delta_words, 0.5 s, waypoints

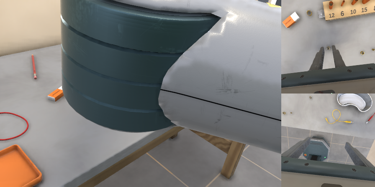R 383 123 720, 0 100 0, 73 0 68, 128. L -17 305 515, -4 100 4, 73 0 68, 29. Camera 1194, 4 52 85, 100 -8 0

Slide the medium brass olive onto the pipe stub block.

R right 0 L right 1 down 26 tipaway 0
